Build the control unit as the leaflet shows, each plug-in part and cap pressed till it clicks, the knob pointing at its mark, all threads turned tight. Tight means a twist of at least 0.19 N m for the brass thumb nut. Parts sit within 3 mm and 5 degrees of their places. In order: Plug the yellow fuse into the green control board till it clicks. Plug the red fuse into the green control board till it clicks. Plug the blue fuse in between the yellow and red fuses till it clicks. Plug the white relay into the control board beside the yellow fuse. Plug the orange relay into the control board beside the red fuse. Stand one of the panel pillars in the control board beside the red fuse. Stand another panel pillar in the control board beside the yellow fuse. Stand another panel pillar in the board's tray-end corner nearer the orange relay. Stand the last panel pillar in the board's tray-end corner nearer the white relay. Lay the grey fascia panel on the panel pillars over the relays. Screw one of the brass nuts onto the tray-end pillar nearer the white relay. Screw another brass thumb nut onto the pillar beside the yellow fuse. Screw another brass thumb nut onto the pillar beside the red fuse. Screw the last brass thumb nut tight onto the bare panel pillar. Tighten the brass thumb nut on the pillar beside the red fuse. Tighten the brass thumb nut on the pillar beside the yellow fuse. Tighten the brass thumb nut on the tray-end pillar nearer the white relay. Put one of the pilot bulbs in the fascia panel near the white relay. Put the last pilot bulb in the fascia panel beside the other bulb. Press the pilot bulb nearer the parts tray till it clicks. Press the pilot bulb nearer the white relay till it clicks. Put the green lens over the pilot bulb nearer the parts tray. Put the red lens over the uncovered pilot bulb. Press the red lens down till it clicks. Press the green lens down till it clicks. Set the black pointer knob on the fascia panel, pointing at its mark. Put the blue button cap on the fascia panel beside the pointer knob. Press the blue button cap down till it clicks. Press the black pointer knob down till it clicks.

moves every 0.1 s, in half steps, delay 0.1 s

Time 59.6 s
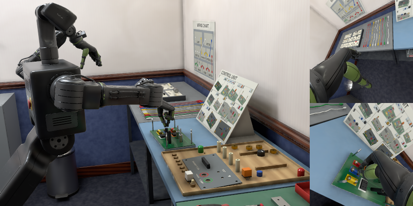C514 R507627656500600498597501526000t514542624i517552626m506544567r490541560l479541554e493572573 L413562716500600500430499429096t515512623i521394624m504394625r487393622l472396602e337561689

Rt503512496i502487495m500501498r500501498l500501498
R500498498m500500498r500501498
Rt503513495m500500498l500501498
Rt502504498i501494498m500500497r499501498l500501498
R499498496t502503499i501496499m500500499r499500500l500499500
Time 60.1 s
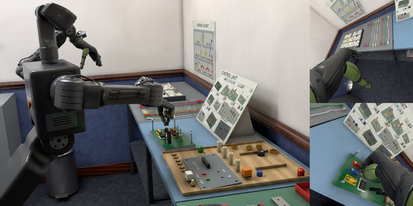C514 R507626656500600498597501526000t513543624i516553626m507545564r490543557l478542552e493572573 L413562716500600500430500429096t515512623i521394624m504394625r487393622l472396602e337561689

Rt502502499m500500502r500499502l501499502
R499498496m500499504l501499503
Rr500499502l501499502
Rm500500502r500500502l500499502
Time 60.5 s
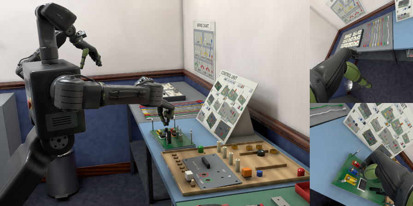C514 R507626656500600498597501526000t514542624i517553626m507544565r490542558l479541553e493572573 L413562716500600500430500429096t515512623i521394624m504394625r487393622l472396602e337561689

Ri501497499m500500502r500500501
Rt501502499i500501500
Rt501489502i500512503m499498512
Rt500473503i501533502m498508535r500500502l501500501
Rt501455501i504543500m499536553l500500502
